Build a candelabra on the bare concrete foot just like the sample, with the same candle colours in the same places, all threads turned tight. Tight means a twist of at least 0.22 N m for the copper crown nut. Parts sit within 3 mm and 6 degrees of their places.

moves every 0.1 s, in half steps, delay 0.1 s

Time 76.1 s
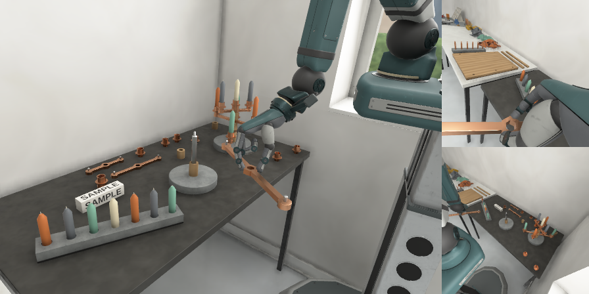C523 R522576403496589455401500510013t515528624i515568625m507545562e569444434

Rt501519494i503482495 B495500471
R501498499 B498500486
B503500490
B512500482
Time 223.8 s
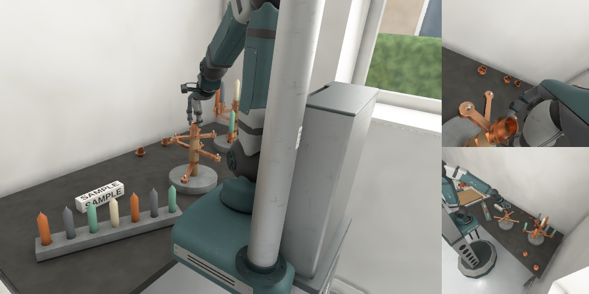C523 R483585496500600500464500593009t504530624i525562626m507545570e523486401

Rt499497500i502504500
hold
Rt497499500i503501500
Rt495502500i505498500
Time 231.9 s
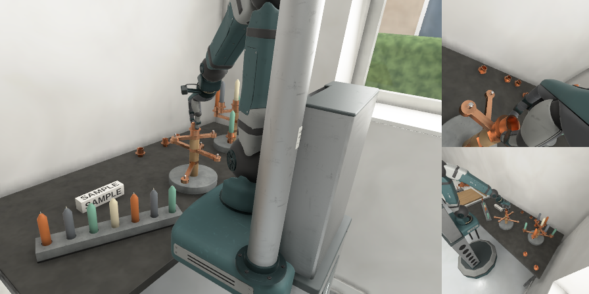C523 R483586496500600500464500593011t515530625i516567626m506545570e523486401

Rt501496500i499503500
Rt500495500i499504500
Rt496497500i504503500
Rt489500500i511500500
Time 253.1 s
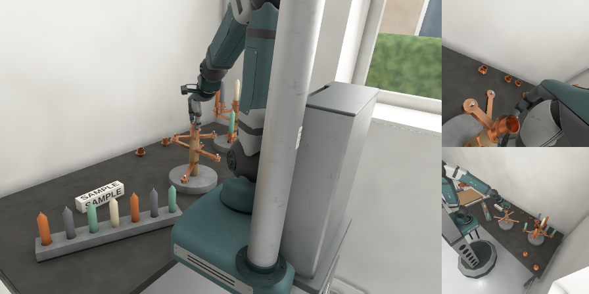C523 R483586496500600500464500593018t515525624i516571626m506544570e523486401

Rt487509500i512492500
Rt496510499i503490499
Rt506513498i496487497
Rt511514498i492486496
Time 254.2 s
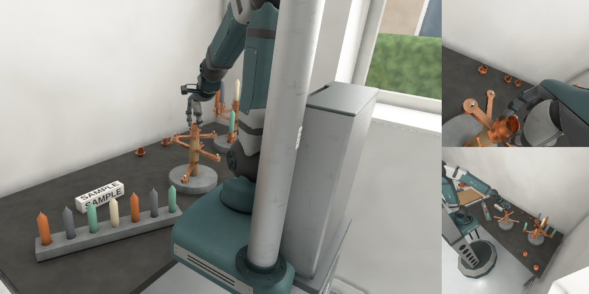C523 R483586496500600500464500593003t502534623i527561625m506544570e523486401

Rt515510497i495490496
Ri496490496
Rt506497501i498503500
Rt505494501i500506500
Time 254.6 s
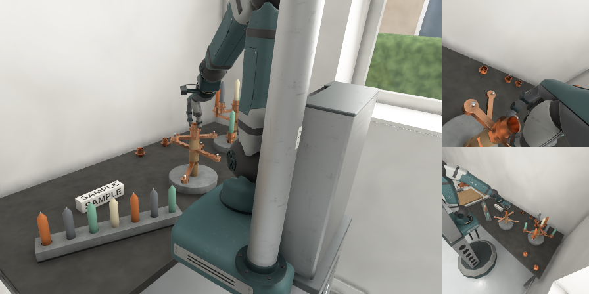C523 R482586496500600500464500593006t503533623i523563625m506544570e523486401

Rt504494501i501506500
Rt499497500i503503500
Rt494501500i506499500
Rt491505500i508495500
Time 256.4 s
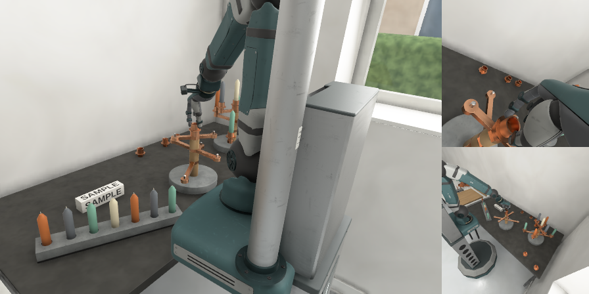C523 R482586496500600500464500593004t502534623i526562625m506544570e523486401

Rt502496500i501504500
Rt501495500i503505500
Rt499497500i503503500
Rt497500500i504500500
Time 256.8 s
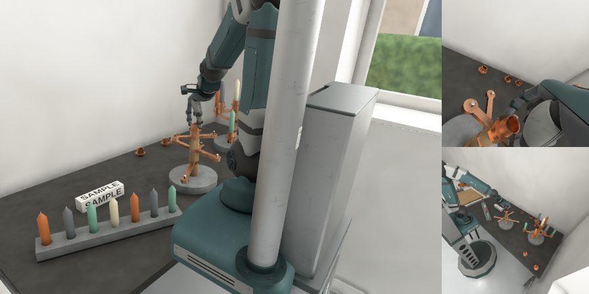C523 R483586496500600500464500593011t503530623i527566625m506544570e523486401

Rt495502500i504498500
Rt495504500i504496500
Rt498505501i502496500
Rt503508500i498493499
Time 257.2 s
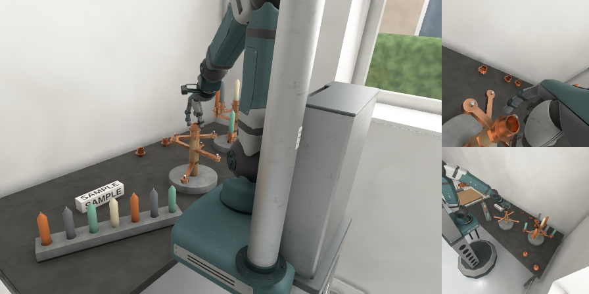C523 R483586496500600500464500593008t498531623i532564625m506544570e523486401

Rt509512499i493488497
Rt512513498i492486496
Rt512508499i494490497
Ri495491497
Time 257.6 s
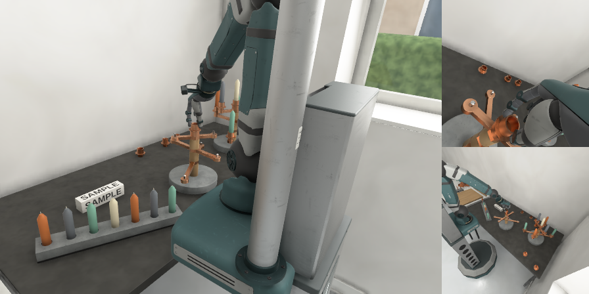C523 R483586496500600500464500593001t500536624i530560625m506544570e523486401

hold
Rt511508499i495491497
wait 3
Rt512509499
Ri495491497
Rt500499500i500502500
Rt498497500i503505500
Rt498497500
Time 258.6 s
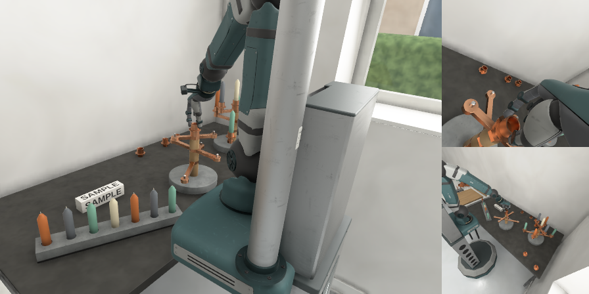C523 R482586496500600500464500593004t501534624i528561625m506544570e523486401

Rt498498500i503502500
Rt498500500i503500500
Rt497501500i502498500
Rt498502500i502498500
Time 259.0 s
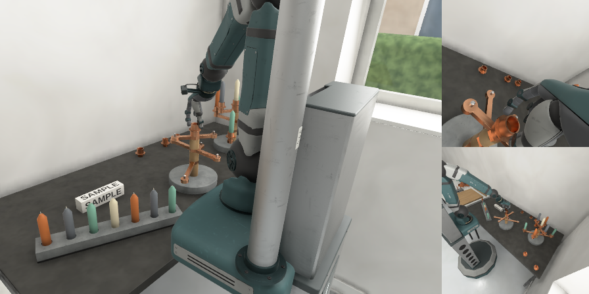C523 R483586496500600500464500593008t499531624i532565625m506544570e523486401

Rt502505500i499495499
Rt508510499i495491498
Rt512513498i492487496
Rt513508499i493490497
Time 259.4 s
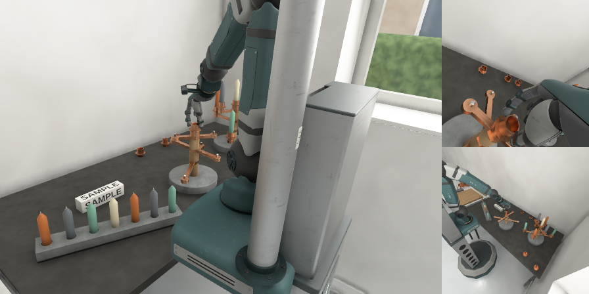C523 R483586496500600500464500593002t499535624i532560625m506544570e523486401

hold
Ri495491497
Ri495491497
hold
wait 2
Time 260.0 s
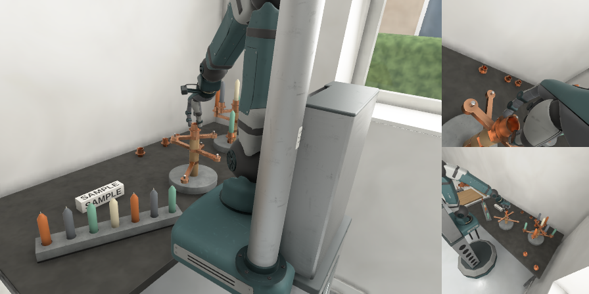C523 R483586496500600500464500593002t501535624i528560625m506544570e523486401

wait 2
Rt508512498i495489497
Rt504507499i498495498
Rt498500500i502502500
Rt497497500i504504500
Rt501495500i501506500
Rt507492500i494508500
Rt513492500i488508500
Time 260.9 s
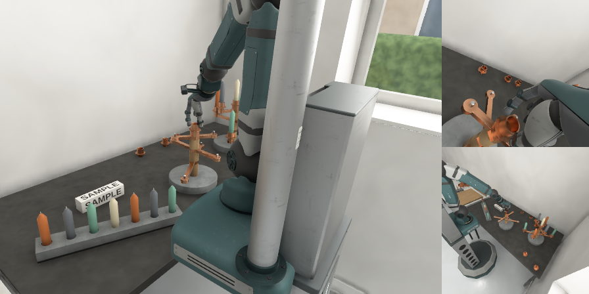C523 R483586496500600500464500593008t500532624i531564625m506544570e523486401

Rt514494500i486506500
Rt499501500i501499500
Rt503498500i496500500m500500503
Rt503498500m500500504
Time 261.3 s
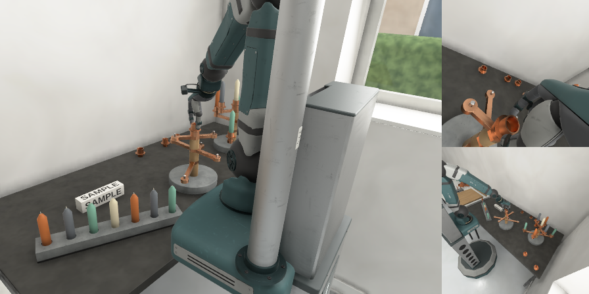C523 R483586496500600500464500593016t510526624i521570625m506544570e523486401

Rt506504500i493501500
Rt503504500i497497500
hold
Rt501503500i500495500
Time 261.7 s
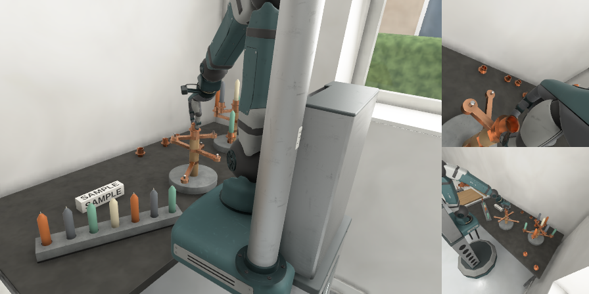C523 R483586496500600500464500593014t515528624i515570625m506544574e523486401

Rt501500500i500499500
Rt501504499i501494499m500500499
Rt501509497i501490497m500500497
Rt501512497i501487497
Rm500500497
Rm500500497
Rt501511497i502488497m500500497
Rm500500497
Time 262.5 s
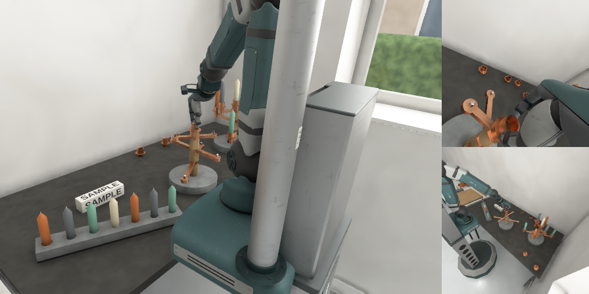C523 R483586496500600500464500593011t515530624i515567625m506544570e523486401

hold
Rm500500497
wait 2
Rm500500497
hold
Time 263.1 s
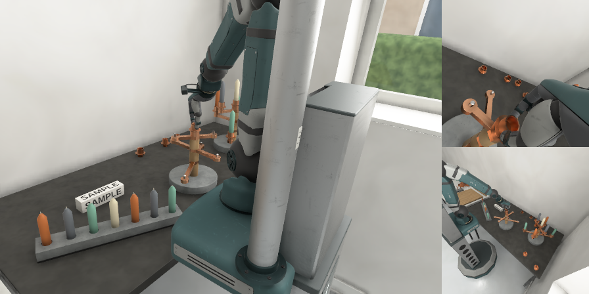C523 R483586496500600500464500593011t515530624i516567625m506544565e523486401

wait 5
Rt501509498i501491498m500500501
Rt500497500i500503500m500500502
Rt499495500i501505500m500500503
Rt494497500i506503500m500500503
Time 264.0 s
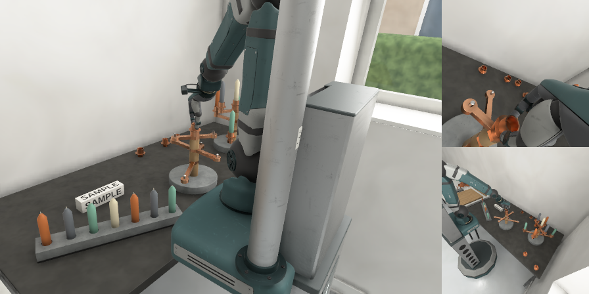C523 R483586496500600500464500593013t515528624i516569626m506544564e523486401

Rt488501500i512499500
Rt485506500i515494500m500500502
Rt488509500i511492500
Rt496510500i503491499m500500502
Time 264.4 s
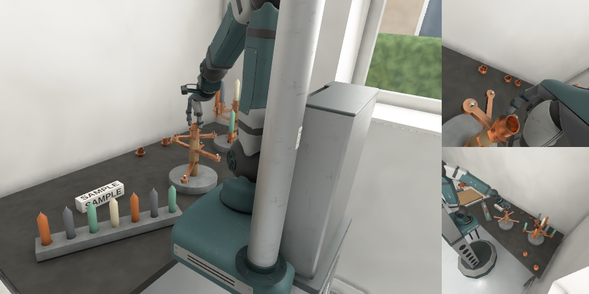C523 R483586496500600500464500593012t501529624i530567626m506544567e523486401

Rt506512499i496488498
Rt511514498i492486496
Rt513509499i494490497
Rt512508499i494491497m500500501
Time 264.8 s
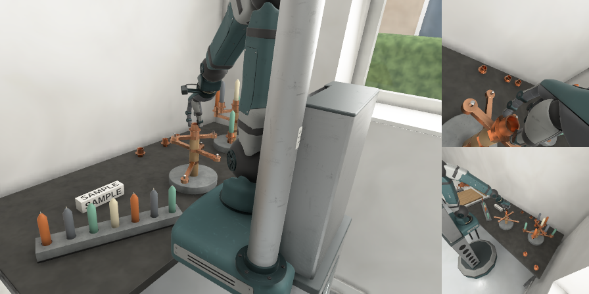C523 R483586496500600500464500593000t500537624i529560625m506544569e523486401

Rt513508499i494491497
Rt513509497i493491496
Rt515509497i493491496
Ri493490496
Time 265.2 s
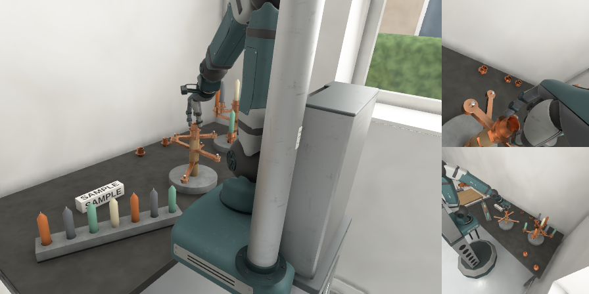C523 R483586496500600500464500593004t501534623i526562625m506544570e523486401

Rt516511496i493489496
Rt516512496i494489496
Rt516513496
Rt512498501i496503500
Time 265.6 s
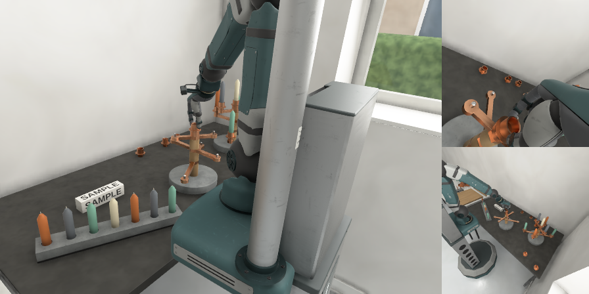C523 R482586496500600500464500593008t504531623i519565625m506544570e523486401

Rt511496501i496505500
Rt509495500i497506500
Rt499497500i502503500
Rt490500500i510500500
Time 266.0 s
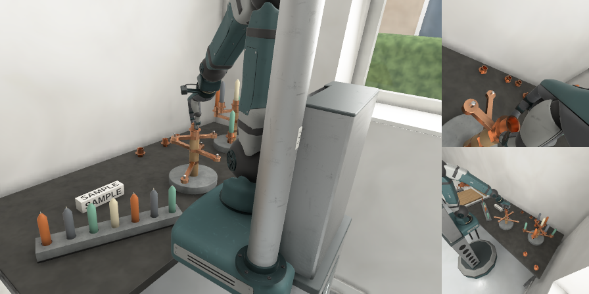C523 R483586496500600500464500593016t516527624i515571625m506544570e523486401

Rt484505500i515495500
Rt485508500i515492500
Rt492509500i508491500
Rt502511499i499489498
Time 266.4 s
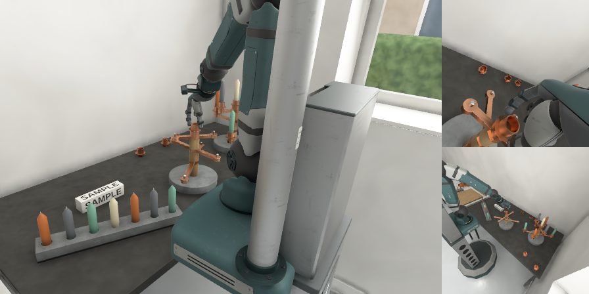C523 R483586496500600500464500593011t501529624i529567626m506544570e523486401

Rt510514498i493486496
Rt511513498i492487496
Rt512508499i494491497
Rt512507499i494491497
Rt514508498i494491496
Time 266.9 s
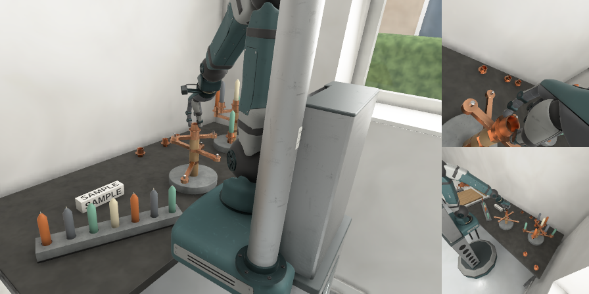C523 R483586496500600500464500593000t500537624i529560625m506544570e523486401

Ri493491496
Rt516509497i493491496
Rt518510497i493491496
Ri493490496
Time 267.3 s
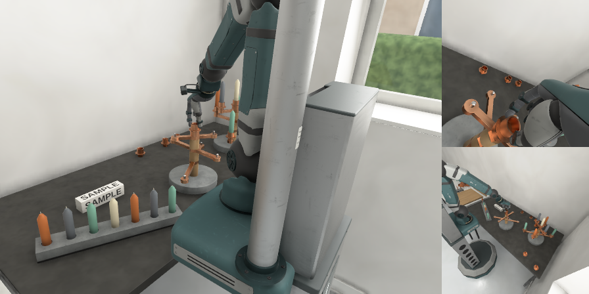C523 R482586496500600500464500593003t500535623i524562625m506544570e523486401

Rt519512497
hold
Rt515508498i498493498
Rt515499500i497502500
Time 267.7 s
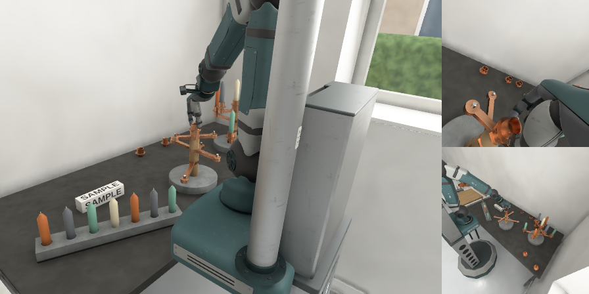C523 R482586496500600500464500593008t502531623i518564625m506544570e523486401

Rt514494501i496508500
hold
Ri499503500
Rt500498500i501501500
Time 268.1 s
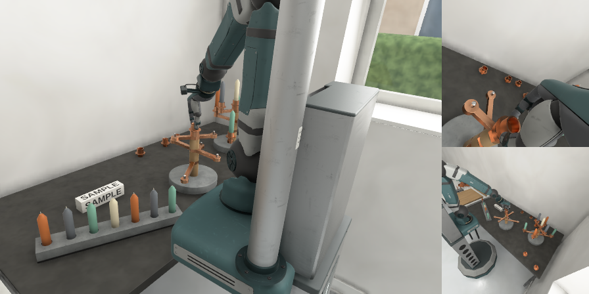C523 R483586496500600500464500593016t515526623i515571625m506544570e523486401

Rt499499500
Rt500501500i499500500
Rt500499501i500499500m500500503
Rt500498501m500500505
Rm500499504
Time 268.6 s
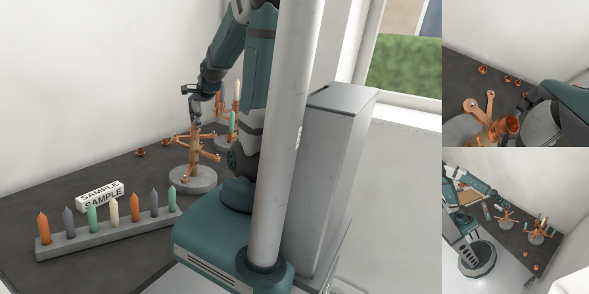C523 R483586496500600500464500593018t515525624i515572625m507544570e523486401

R496486498t500496500i500501500m500500502
R490462495500498500500t500497500
R471458489499494501500
R442480477498488504500i500501500
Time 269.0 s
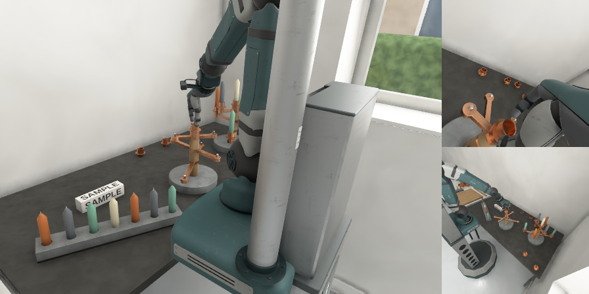C523 R481581495500600500463500593022t515521624i515572625m507543574e524486399

R431516474498486504500
R442544477498488504500
R461556484500492503500
R478558490
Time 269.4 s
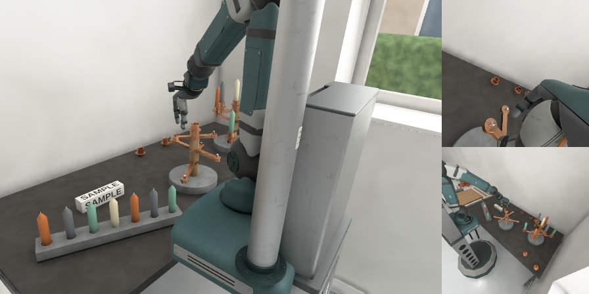C523 R470585491498600499455500590022t515521624i515573625m507544574e523486401

R488548495
R495538497
R497526497500500500500
hold
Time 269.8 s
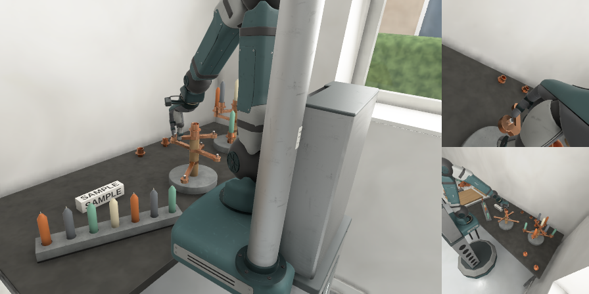C523 R468595490497600499454500589022t515521624i515573625m507544574e520486407

hold
hold
hold
R502500496
R503500492
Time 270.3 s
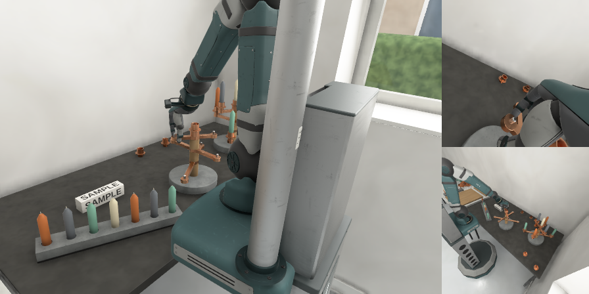C523 R467596489497600498454500589022t515521624i515573625m507544574e519486408

R503500489500498500500
R503500489
R503500492i500497500
hold
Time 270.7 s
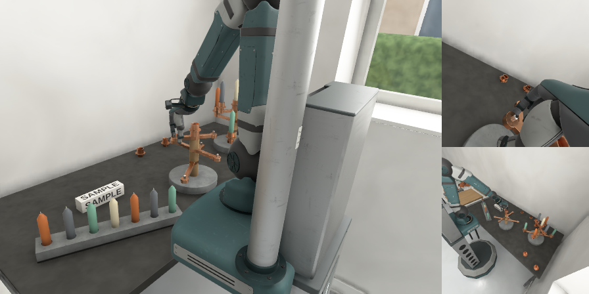C523 R468596488497600499454500589024t515521624i515577626m507544574e520486407

Ri500494500
Ri501493499
Ri501492499
Ri501492499
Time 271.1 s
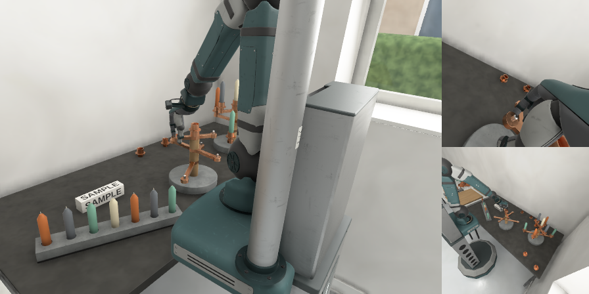C523 R468596487497600499454500589024t515521624i515576626m507544574e520486406

R502500496i501492499
Ri501492499
Ri501491499
hold
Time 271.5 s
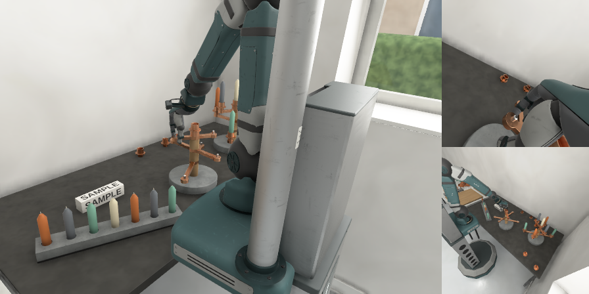C523 R468596487497600499454500589024t515521624i515575626m507544574e520486406

Ri501490499
R501500499
R500500503
R498500507i501491498
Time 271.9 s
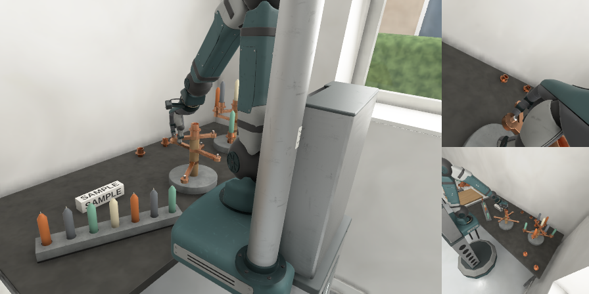C523 R468596487497600499454500589023t515521624i515573626m507544574e520486406

R498500507
hold
hold
Ri500497499
R500494500t500498500i500499500
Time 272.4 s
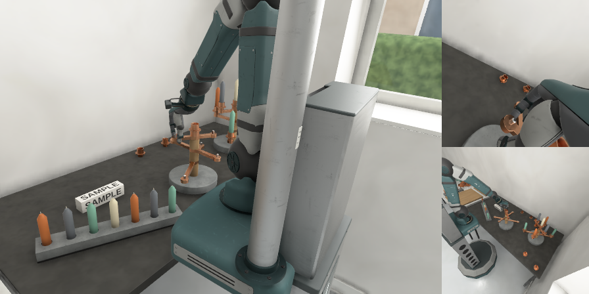C523 R468596489497600498454500589021t515521624i516569625m507544574e520486408

R500466503500500500500i499500500
R496440514500502500500t500499500i499501500
R486440550i499504500
R474458588500504500500i500505501
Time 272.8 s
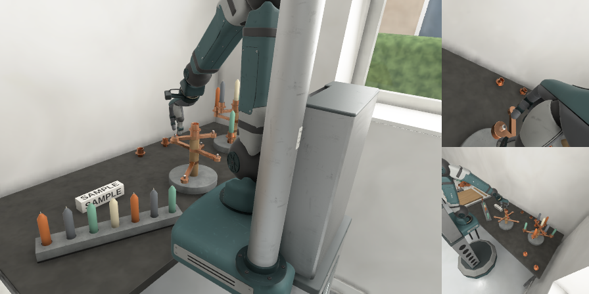C523 R467588491497600499454500589023t515519624i515570625m507544574e521486404

R469472609500504500500
R470476610501504499500
R470480610501504499500
R469488612
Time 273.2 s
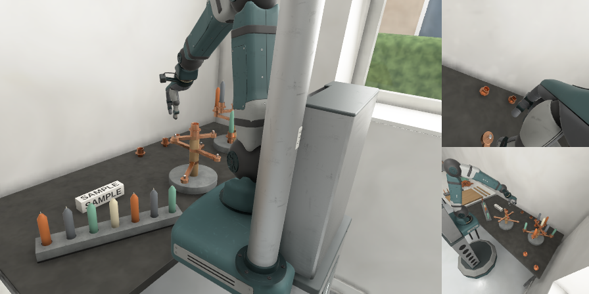C523 R461581512498600498457501590025t515519624i515574626m507544574e515487417

R469496612501502499500
R469502612503502500500
R470514610503502500500
R472532606503502500500
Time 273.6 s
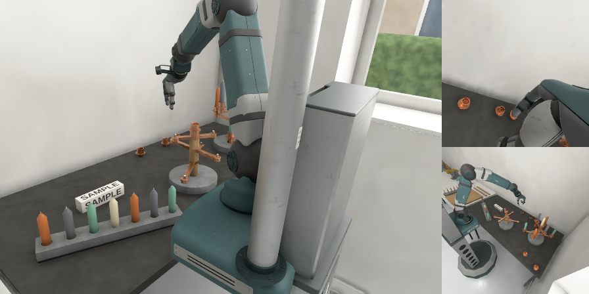C523 R454581536499600499459501591025t515519624i515574626m507544574e506494436

R472554595
R476572584
R481588571503500500500
R484596563
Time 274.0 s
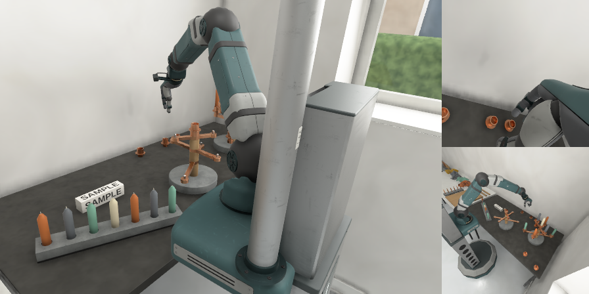C523 R449593555500600499459501591025t515519624i515574626m507544574e499507454

R484600557
R484600554
R486594550
R486584545501500501500
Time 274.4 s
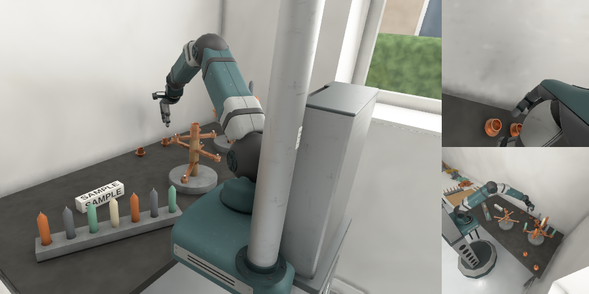C523 R446611566500600499460501591025t515519624i515574626m507544574e494523467

R490570536
R491556529
R496532517
R498510504501500501500
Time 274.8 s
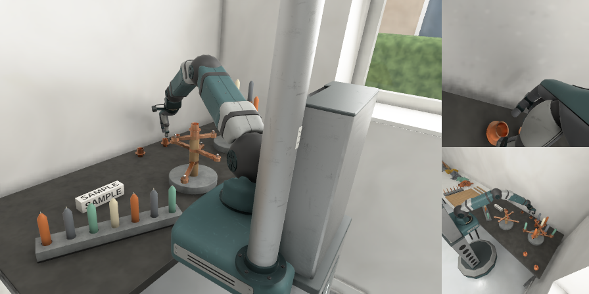C523 R443626574500600499460501592025t515519624i515574626m507544574e491538475

hold
R500500500500500500500
hold
R500500500
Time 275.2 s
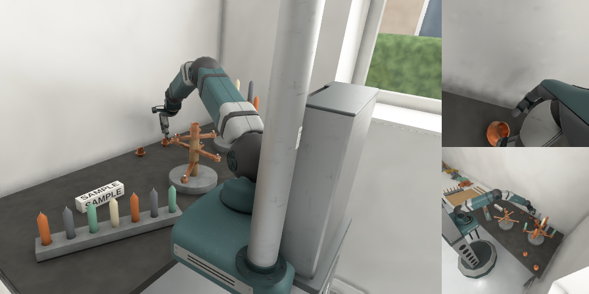C523 R443627575500600500460500592025t515519624i515574626m507544574e490539475

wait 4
R499498499
hold
hold
hold
R503518500
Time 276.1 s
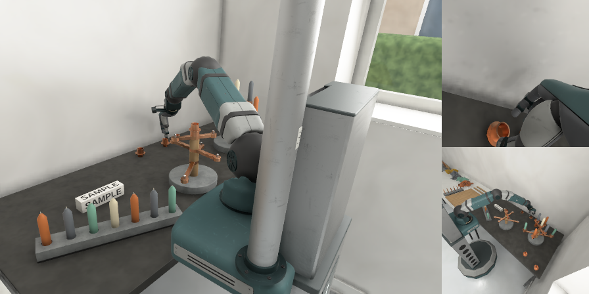C523 R443627574500600500460500592025t515519624i515574626m507544574e490539475

R503536500
R503540500
R501530501
R501516499
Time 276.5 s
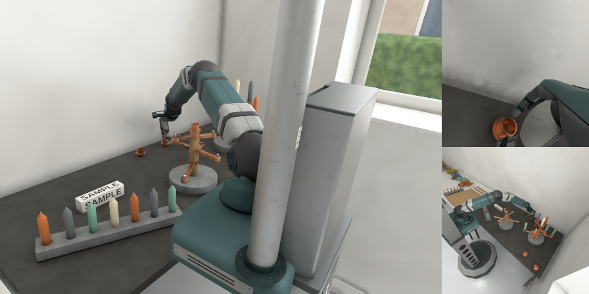C523 R443633575500600500460500592025t515519624i515574626m507544574e490542476

hold
hold
Rt500506500i500494500
hold
Ri500494500
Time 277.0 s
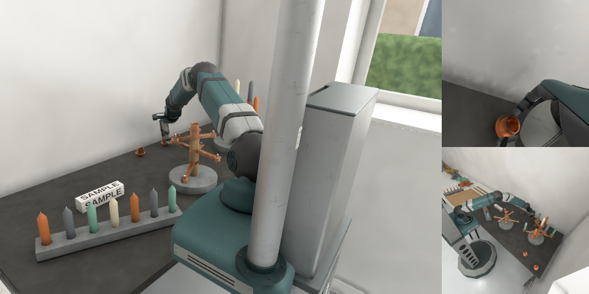C523 R444635574500600500460500592023t515520624i515573626m507544574e490543477

Rt500504500i500494500
Rt500504500i500499500
Rt500504500
Rt500501500i500497499
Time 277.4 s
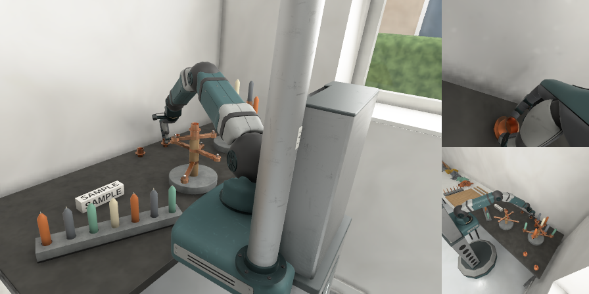C523 R444635574500600500460500592014t515526624i515567626m507544574e490543477

Rt501504499i501491498m500500499
Rt501508498i502487497m500500497
Rt501512497i502487497
Rm500500497
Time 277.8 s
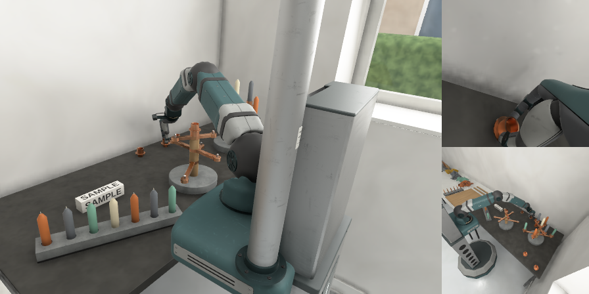C523 R444635574500600500460500592012t515527624i516565625m507544572e490543477

Rm500500497
Rm500500497
Rm500500497
hold
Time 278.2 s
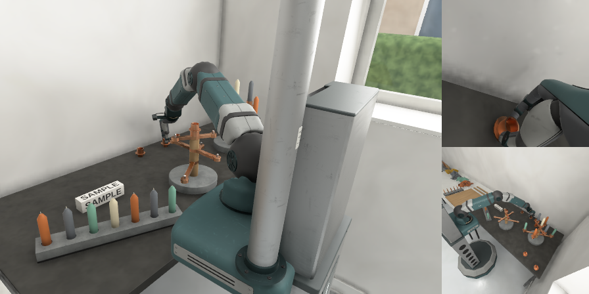C523 R444635574500600500460500592012t515527624i516565625m507544568e490543477

R500494497m500500497
R504470483
R506442465500498500500m500500497
R509422441
R511420423500496500500
